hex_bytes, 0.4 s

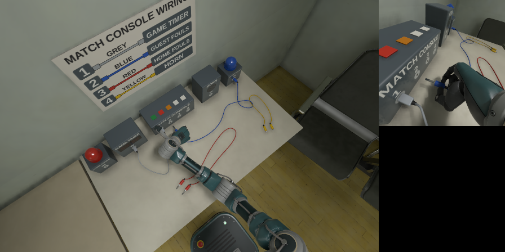R -106 1012 373, -25 91 32, 79 0 62, 3, tips 19 33 107, 19 58 108, 7 45 64, -10 43 57, -22 42 52. Base. Camera 1042, -4 92 38, 100 4 0

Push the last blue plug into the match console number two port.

8A981883E8138087BAFFF7F97FC80D80080080080080381F8027F680F8057F380C800800800
